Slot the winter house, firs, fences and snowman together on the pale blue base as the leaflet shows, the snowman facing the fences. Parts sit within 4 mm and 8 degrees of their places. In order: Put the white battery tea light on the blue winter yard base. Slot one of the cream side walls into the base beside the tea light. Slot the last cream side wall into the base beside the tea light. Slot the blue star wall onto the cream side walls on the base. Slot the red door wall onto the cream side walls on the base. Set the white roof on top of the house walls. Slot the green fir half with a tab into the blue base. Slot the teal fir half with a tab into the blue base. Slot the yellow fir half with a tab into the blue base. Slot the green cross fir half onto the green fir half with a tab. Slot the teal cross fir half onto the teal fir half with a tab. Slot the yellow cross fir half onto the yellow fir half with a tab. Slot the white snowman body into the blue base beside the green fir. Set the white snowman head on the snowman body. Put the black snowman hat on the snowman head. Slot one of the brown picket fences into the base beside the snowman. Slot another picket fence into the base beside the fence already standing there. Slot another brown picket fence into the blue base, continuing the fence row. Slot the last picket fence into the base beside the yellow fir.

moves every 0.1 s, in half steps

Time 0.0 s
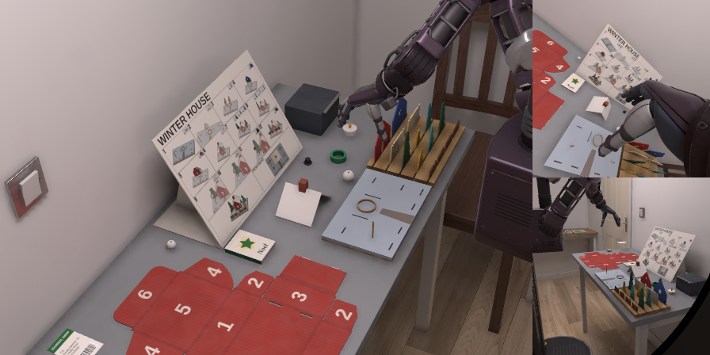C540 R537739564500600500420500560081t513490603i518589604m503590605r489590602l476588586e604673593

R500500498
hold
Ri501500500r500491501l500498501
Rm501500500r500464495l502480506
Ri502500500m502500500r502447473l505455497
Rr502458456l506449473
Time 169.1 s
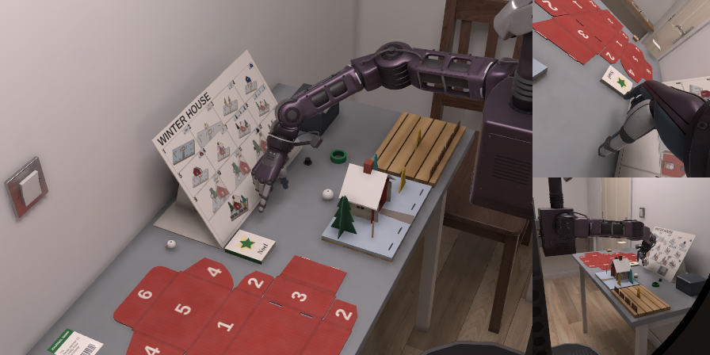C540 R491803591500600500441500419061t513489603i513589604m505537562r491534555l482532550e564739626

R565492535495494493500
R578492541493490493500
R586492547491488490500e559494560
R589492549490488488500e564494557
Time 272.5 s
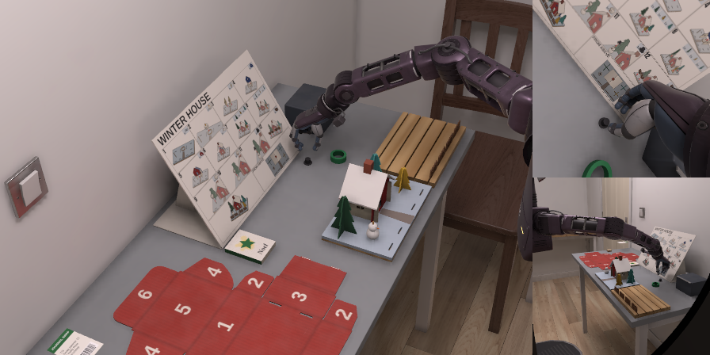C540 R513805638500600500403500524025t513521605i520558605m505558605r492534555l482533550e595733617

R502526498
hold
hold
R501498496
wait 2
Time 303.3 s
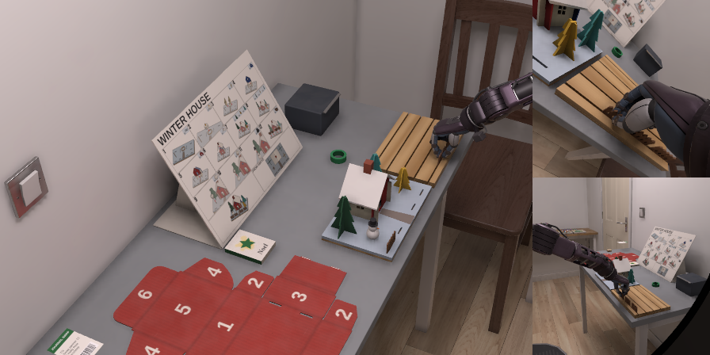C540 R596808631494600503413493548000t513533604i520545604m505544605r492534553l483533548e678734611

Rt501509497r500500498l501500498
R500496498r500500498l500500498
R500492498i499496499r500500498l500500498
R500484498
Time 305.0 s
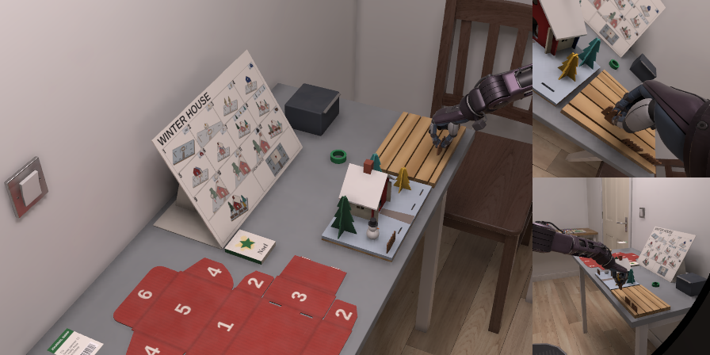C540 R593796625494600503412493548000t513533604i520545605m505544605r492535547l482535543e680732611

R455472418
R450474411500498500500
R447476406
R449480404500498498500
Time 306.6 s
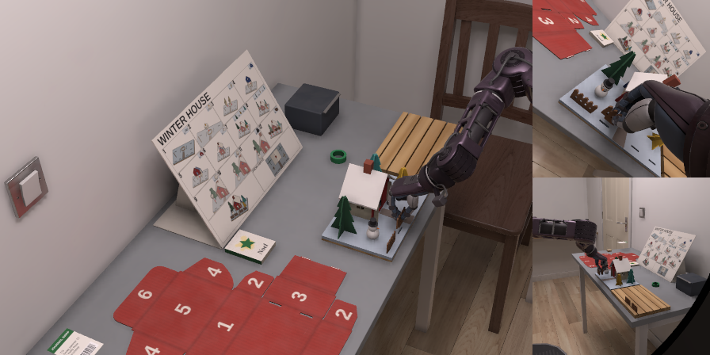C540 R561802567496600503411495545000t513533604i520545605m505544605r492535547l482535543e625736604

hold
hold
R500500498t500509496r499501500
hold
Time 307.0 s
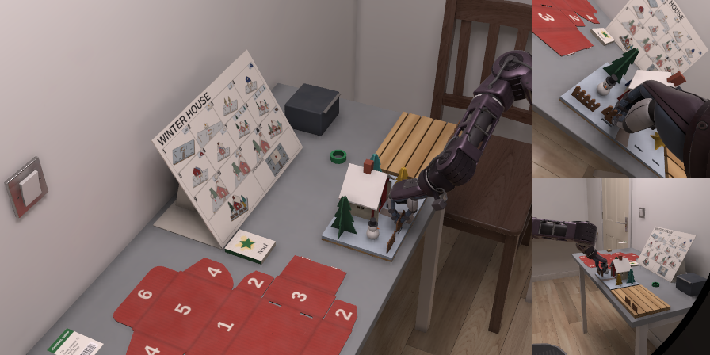C540 R561804567496600503411495545000t513533604i520545605m505544605r492535547l482535543e625737604

hold
hold
hold
R502502498
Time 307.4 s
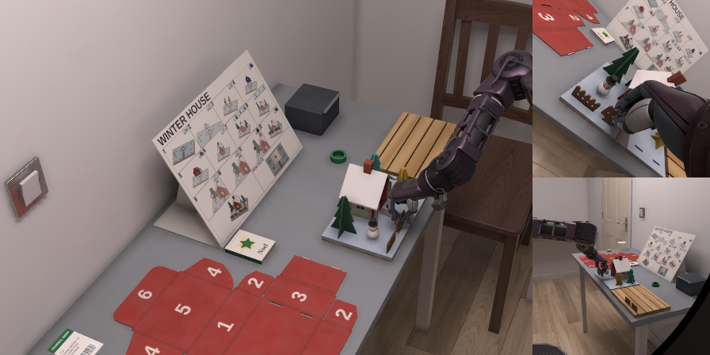C540 R561804567496600503411495545000t512533603i520545605m505544605r491536547l482535543e625737604

R502508498
R500508498
R500506498
R501504496
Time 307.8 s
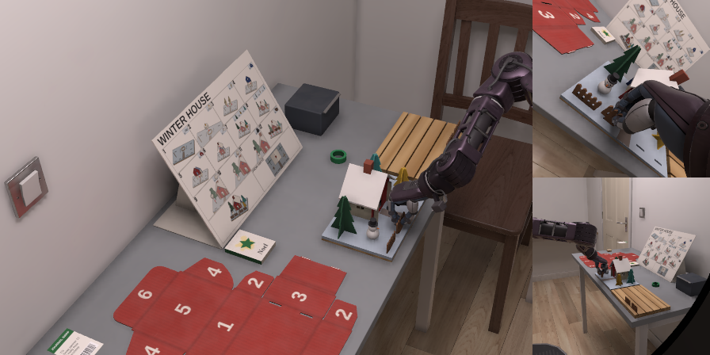C540 R561805567496600503411495545000t512533603i520545605m505544605r491536547l482535543e625738604

R501504496
R500506498
R500508498
R500510498
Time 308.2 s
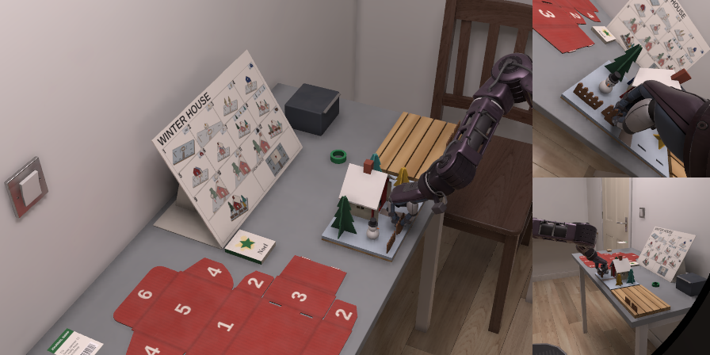C540 R561806567495600503411494545000t512533603i520545605m505544605r491536547l482535543e625739604

R500510498
R500506498
hold
hold
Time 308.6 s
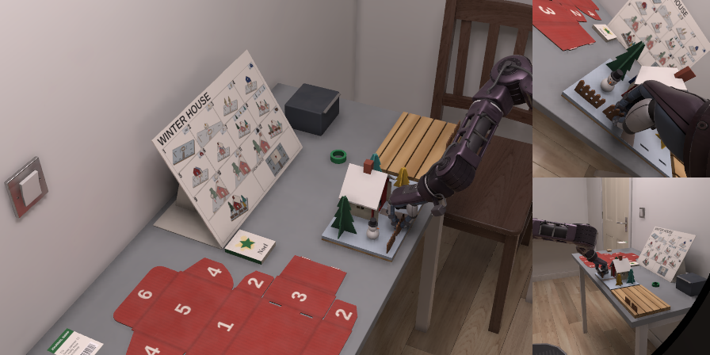C540 R561808567496600503411495545000t512533603i520545605m505544605r491536547l482535543e625740604

hold
hold
R500494498
R500490498
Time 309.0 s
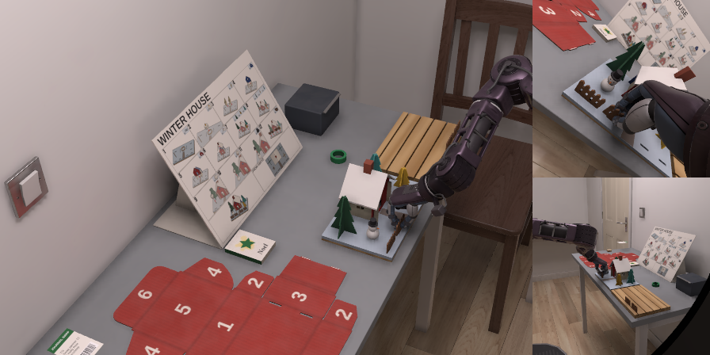C540 R561808567496600503411495545000t512533603i520545605m505544605r491536547l482535543e625739604

R500488498t501508498i499495498m500494497
R500488498
R500490498504500503500
R500492498505500507500e498494500
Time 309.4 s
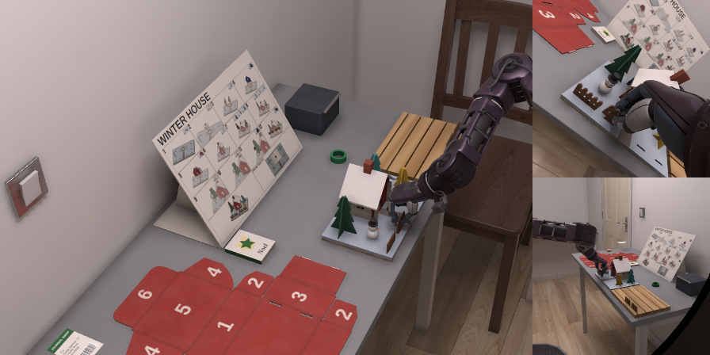C540 R561805567495600504411494545000t512533604i520545605m506544605r491536547l482535543e625738604

R503496496
hold
R500498498
hold
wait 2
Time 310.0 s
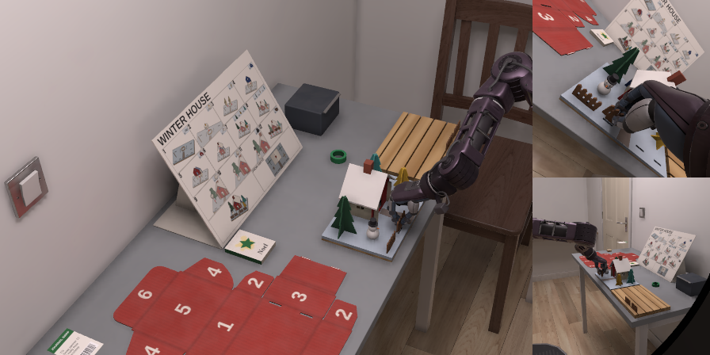C540 R561805567493600505411491544000t512533604i520545605m506544605r491536547l482535543e625738604

R500502498500502498500
R500506498502504498500
R498506498
R498506498
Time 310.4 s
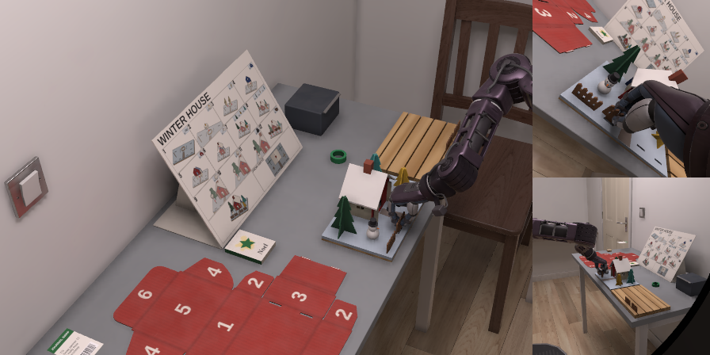C540 R561806567493600506412491546000t512533604i520545605m506544605r491536547l482535543e624738604

R500506498
R502506498
R502506498
R500506498
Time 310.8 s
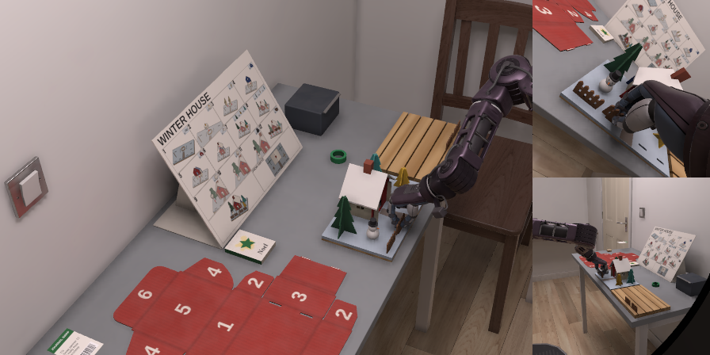C540 R561807567493600506412491546000t512533604i520545605m506544605r491536547l482535543e624739603

hold
hold
hold
R500502498
R500506498
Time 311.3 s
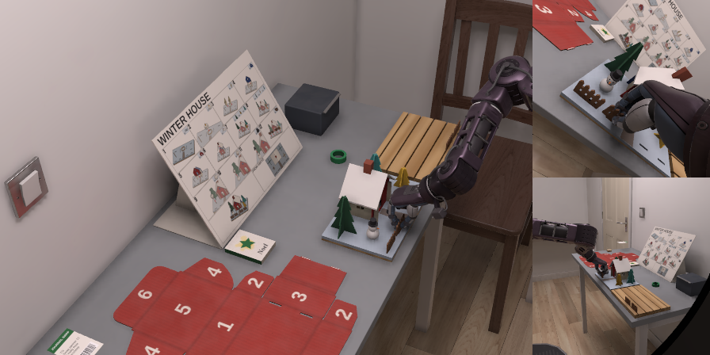C540 R561808567493600506412491546000t512533604i520545605m506544605r491536547l482535543e624740603

hold
hold
hold
hold
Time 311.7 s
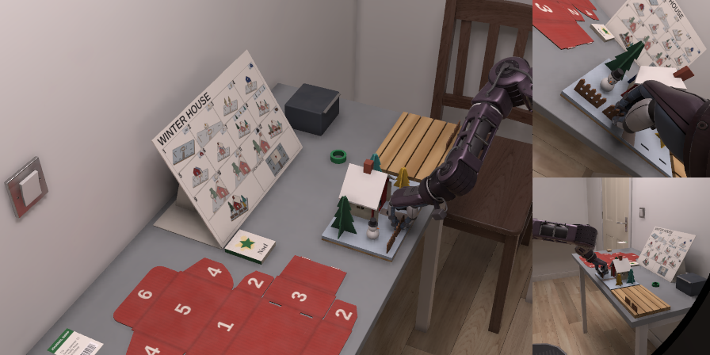C540 R561809567493600506412491546000t512533604i520544605m506544605r491536547l482535543e623740603

Rt501507498i499497499m499495498
Rt500502499i500499499m500498499
Rt500499500i500501500m500501500
Rt500497500i500503500m500503500
Rt500495500i500505500m500505500
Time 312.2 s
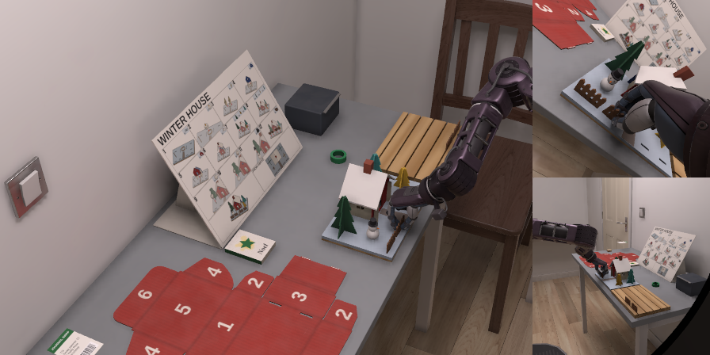C540 R561809567493600506412491546003t512531604i520546605m506546605r491536547l482535543e623740603

Rt500494500i500506500m500508500r500500501l500500501
Rt500497501m499506500r500498505l501498503
Rr500499504l500499503
R500498498
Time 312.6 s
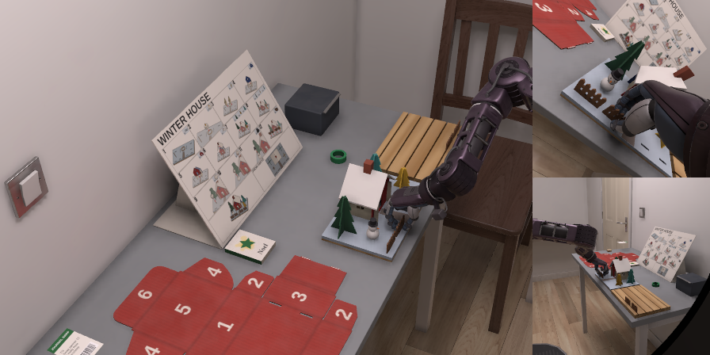C540 R561809567493600506412491546014t512526605i520552605m505553605r491534551l482534546e623740603

R500492498r500499503l501498503
R500484498l501499503
R500470498r500499503l501499502
R500456498l500500501
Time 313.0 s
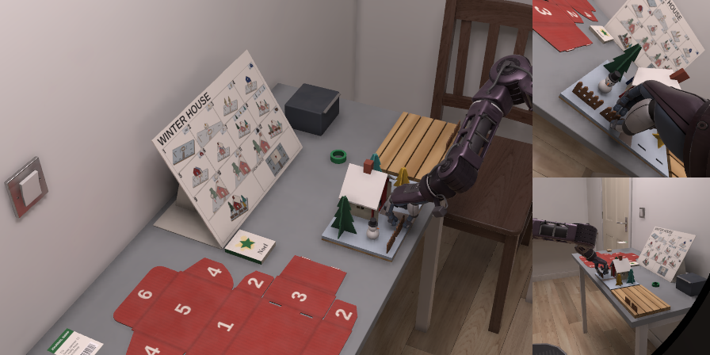C540 R561806567493600506412491546014t512527605i520552605m505553605r491533554l482532549e624739604

R504440503l500500501e513458510
R508428511t500499500r500500501
R517424529e539426519
R529428547e559430522
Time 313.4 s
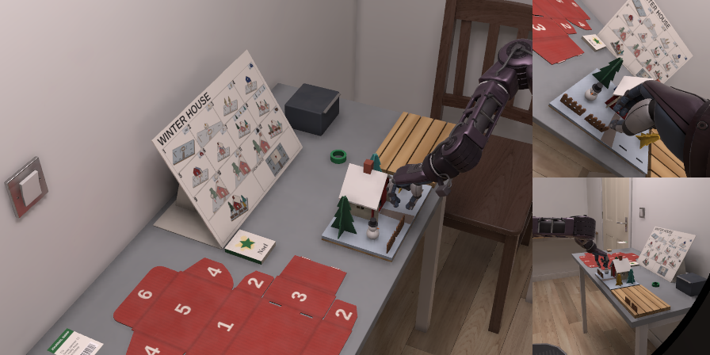C540 R562792570493600506412491546014t512526605i520552605m505553605r491533555l482532550e628728606

R540442567498502500500
R548460581
R552478592
R553490596
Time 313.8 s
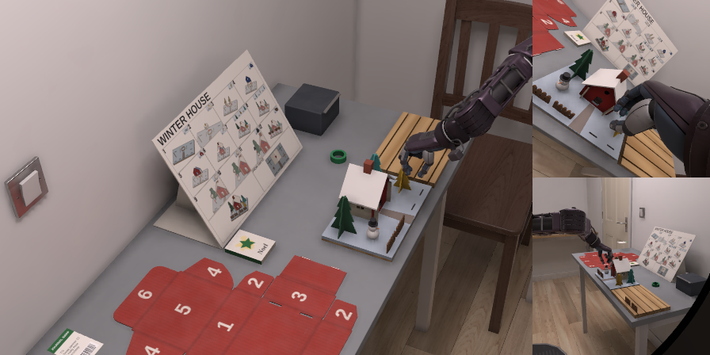C540 R571783586493600505412492547015t512526605i520552605m505553605r491533555l482532550e648723612

R555500598
R555506598500502498500
R555508596
R555508596
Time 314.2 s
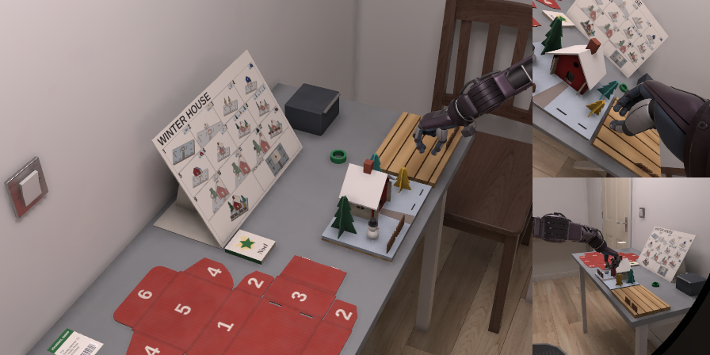C540 R583784607494600504412493547015t512526605i520552605m505553605r491533555l482532550e669727613

R555510598500500500500
R555512598
R555514598498502500500
R553520596
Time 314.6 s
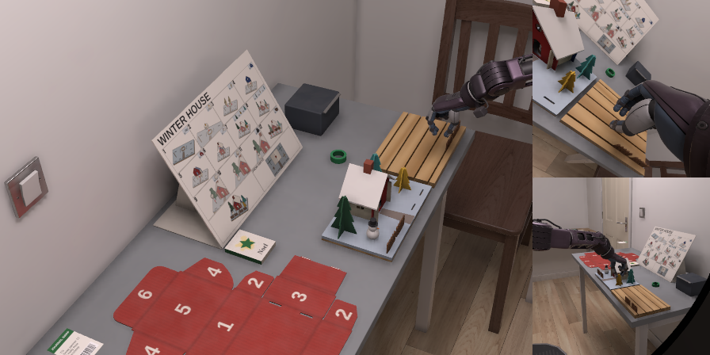C540 R594787627494600503412493548015t512526605i520552605m505553605r491533555l482532550e683731610

R550530589
R544538578
R532548554
R517552531
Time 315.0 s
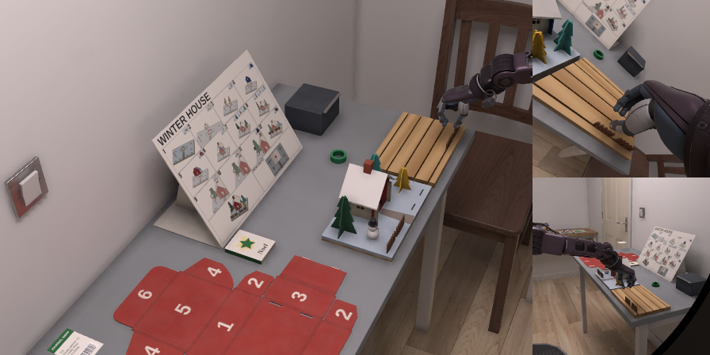C540 R603794643494600503413493548015t512526605i520552605m505553605r491533555l482532550e687733609

R506544511
R502530502
R500514498
R498504498
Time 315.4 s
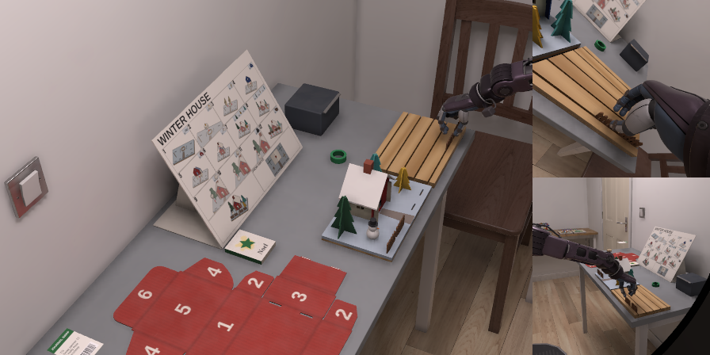C540 R604801645494600503413493548015t512526605i520552605m505553605r491533555l482532550e685734610

hold
hold
hold
R501506496
R501516496
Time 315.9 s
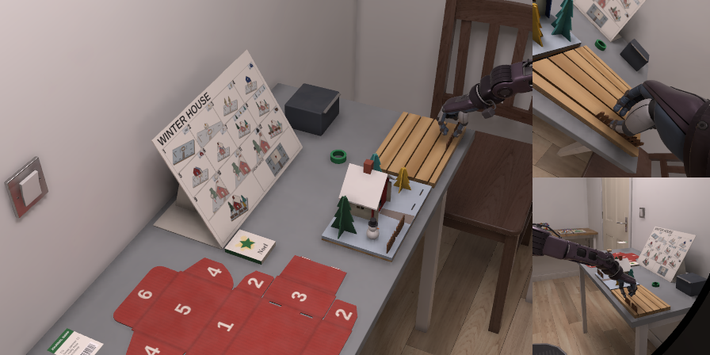C540 R604802644494600503413493548015t512526605i520552605m505553605r491533555l482532550e685734610

R498526498
R498530498
R500526498
R500518498
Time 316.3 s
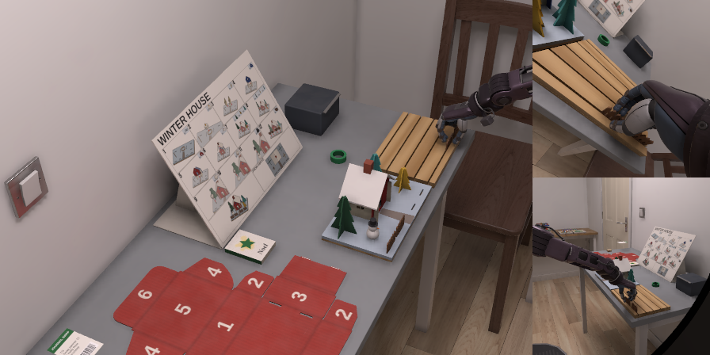C540 R604808645494600503413493548015t512526605i520552605m505553605r491533555l482532550e682734610

hold
hold
hold
Rt500507500i500497501m500495500
hold
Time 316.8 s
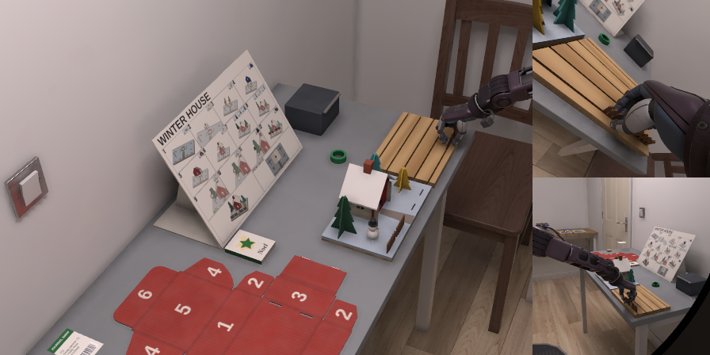C540 R604809645494600503413493548010t512529605i520551606m505551605r491533555l482532550e682735610

Rt500507499i500495500m500495500
Rt500507500i500494500m500495500
Rt500505500i500494500m500495500
Rt501500500i500494500
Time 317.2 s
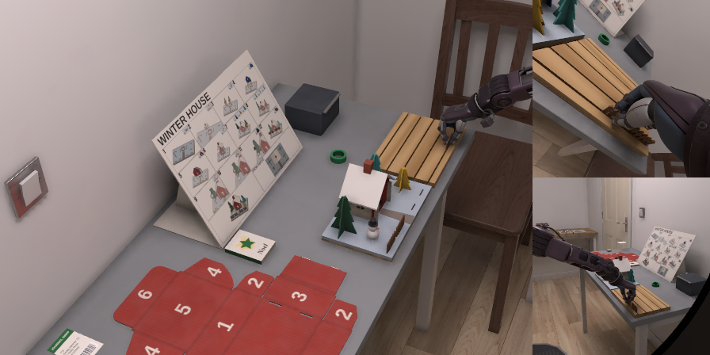C540 R604808645494600503413493548000t512533606i521546606m505546606r491533555l482532550e682735610

Rt501506497i499497498m500498498
Rt501512495i498496497m500497497r500501498l500501498
Rt502516494i498496497m500496497r500500497l501500498
Rt502514495l501500498
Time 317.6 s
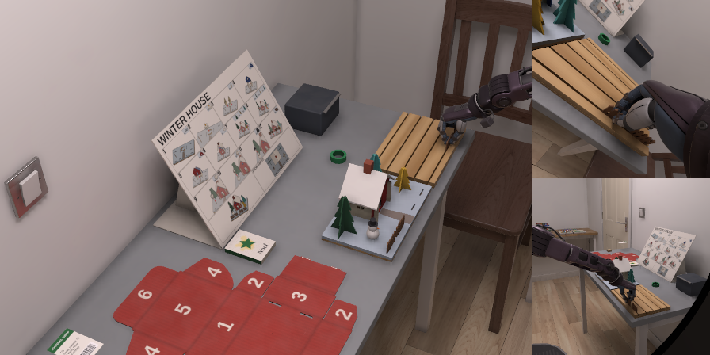C540 R604809645494600503413493548000t512535604i520546605m506546605r492534553l482533548e682735610

Rt502512496i498494498r500500498l501501498
R498500498r500500498l501500498
R498498498r500500498l500500498
R498492498
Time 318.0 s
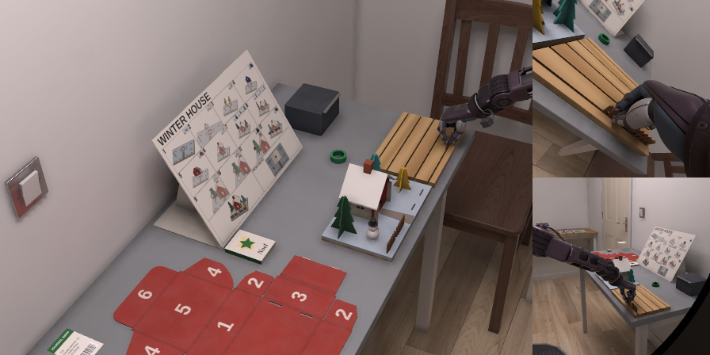C540 R604808645494600503413493548000t512535605i519546606m506546605r492533551l482533546e682735610

R500484498r500500498l500500498
R500474498
R498472498
R498476498m499494497r500501498l500501499
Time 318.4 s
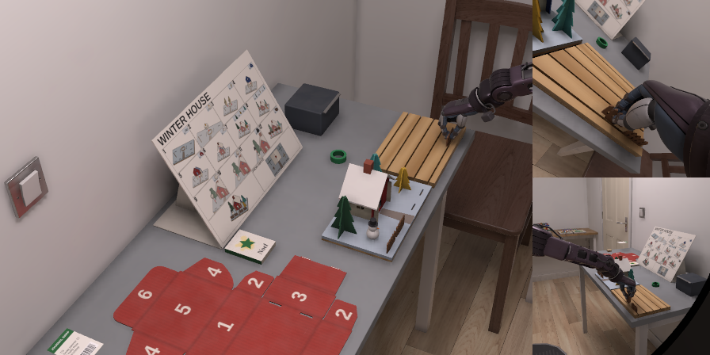C540 R604804645494600503413493548000t512535605i519546606m506546605r492533549l482533544e684734610

R498484498
R500492498
hold
hold
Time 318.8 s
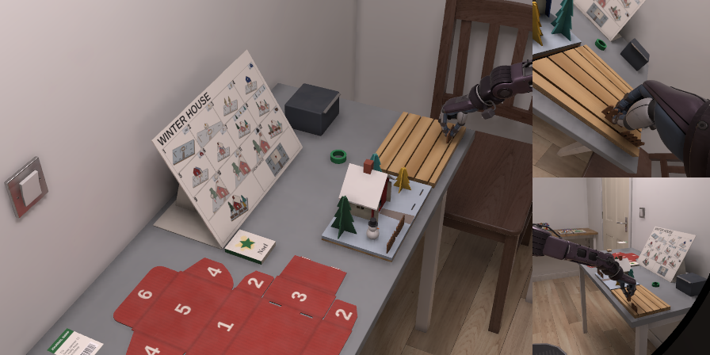C540 R604802645494600503413493548000t512535605i519546606m506546605r492534548l482534543e684734610

R495494491
R491488482
R483484467
R474482449
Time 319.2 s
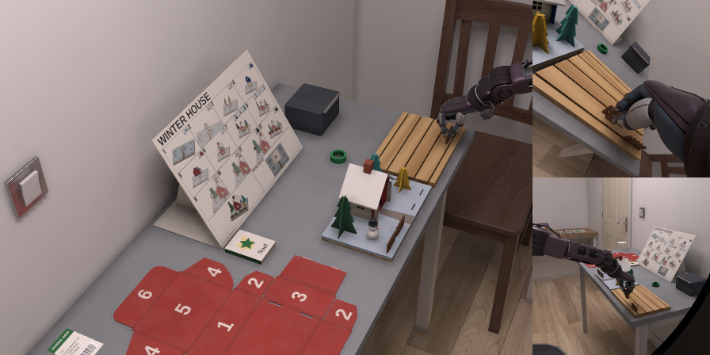C540 R602800640494600503413493548000t512535605i519546606m506546605r492534548l482534543e685734610

R461482429
R451484413
R447486402
R444488398
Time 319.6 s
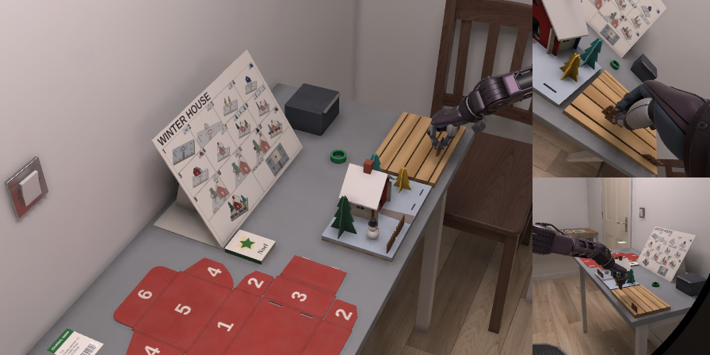C540 R592797623494600504413493548000t512535605i519546606m506546605r492534548l482534543e680733611

R444488398500498500500e441494513
R442490395e427492512
R442494395t501512496i500494498m499495498r500501499l500501499e417494509
R444500396e410498505
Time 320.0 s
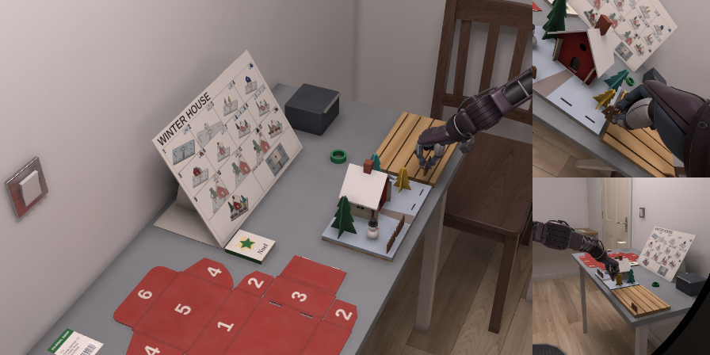C540 R580796602494600504412493547000t512535605i520546606m505546605r492535547l482535543e666732613

R449504404
R457514418
R471526443
R483534467
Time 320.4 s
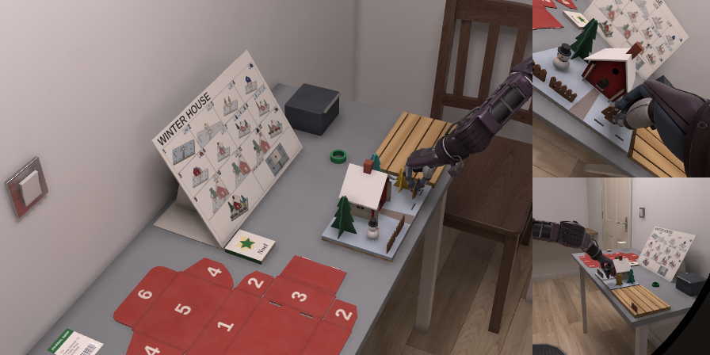C540 R573799588494600504412493548000t512535605i521546606m505547605r492535547l482535543e649734612

R494534487
R499528494
hold
R500504498
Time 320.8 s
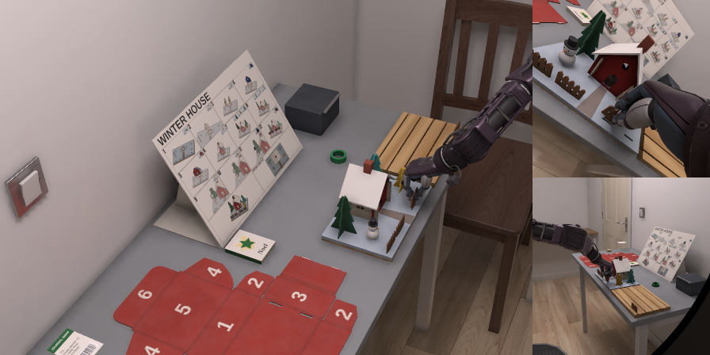C540 R572804587494600503412493547000t512535605i521546606m505547605r492535547l482535543e647738612

hold
R500500498502500500500
hold
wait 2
R500500498502504500500
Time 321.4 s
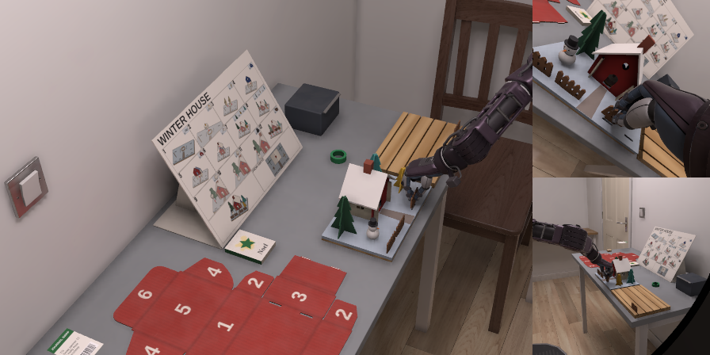C540 R572804587494600504412493547000t512535605i521546606m505547605r492535547l482535543e646738612

R500502498504510501500
R498504498
R498504498
R500504498
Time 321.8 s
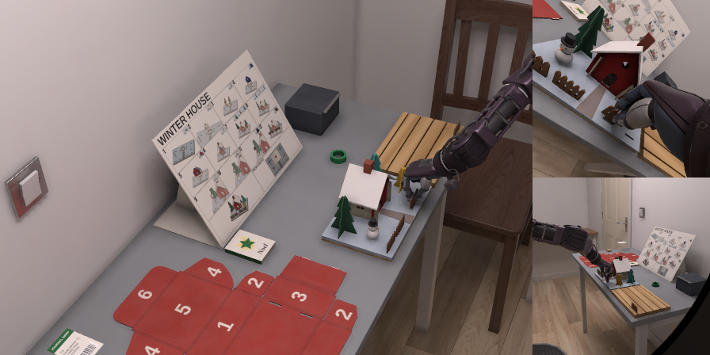C540 R572805587494600506414492551000t512535605i521546606m505547605r492535547l482535543e645739611

R500504498
R500504498
R500504498
R500506498
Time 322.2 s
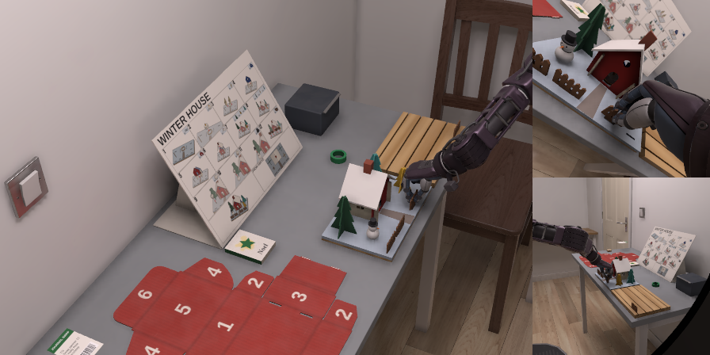C540 R572806587494600506414492551000t512535605i521546606m505547605r492535547l482535543e645739611

R500508498
R500508498
R500508498e496496499
Re496494499
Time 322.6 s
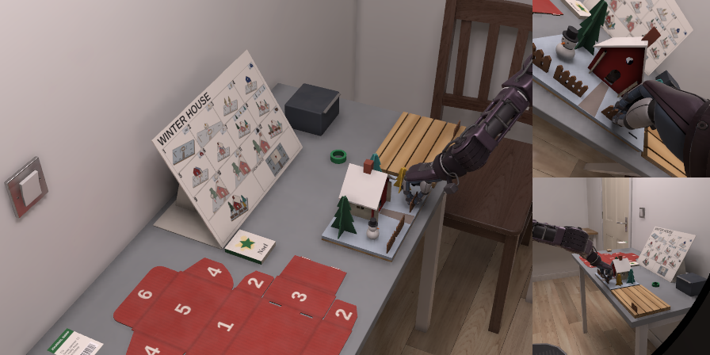C540 R572808587494600506414492551000t512535605i521546606m505547605r492535547l482535543e644740611

hold
hold
hold
hold
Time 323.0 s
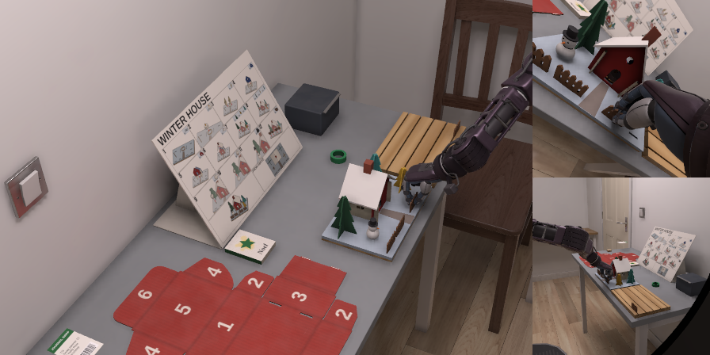C540 R572808587494600506414492551000t512535605i521546606m505547605r492535547l482535543e644739611

Rt501506498i499497499m500497499
Rt501500500i500499500m500499500
Rt500498500i500502500m500502500
Rt500496500i500504500m500504500
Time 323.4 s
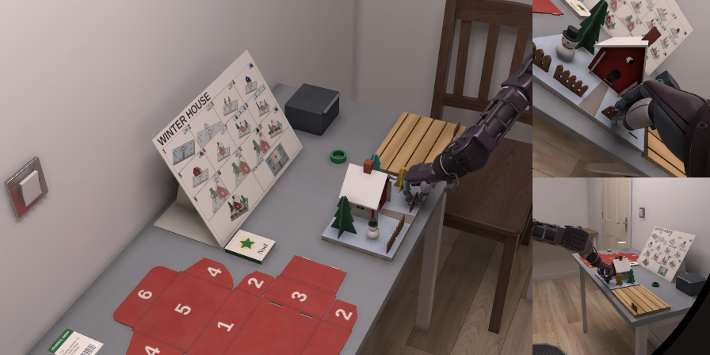C540 R572808587494600506414492551002t512533605i521547606m505548606r492535547l482535543e644739611

Rt500491499i500508499m500508499r500500501l500500501
Ri499506500m500506500r500499505l501498504
Rt500495500i499503500m500502500r500499504l500499503
Rt500499500l500499505
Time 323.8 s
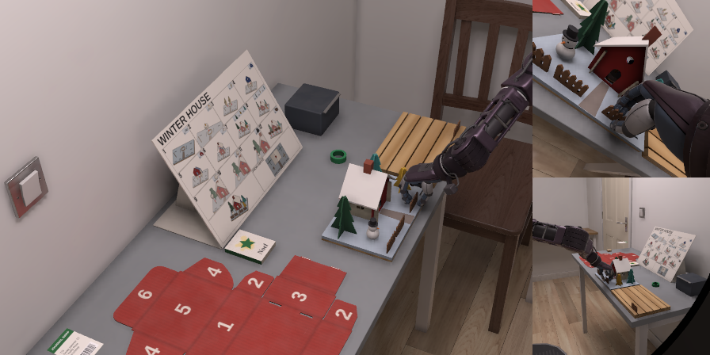C540 R572808587494600506414492551016t512525604i520553606m505554605r492534551l482534546e644739611

R500496498r500500502
R500490498l501499503
R500478498r500500502l500500501
R500464500r500500502l500500501
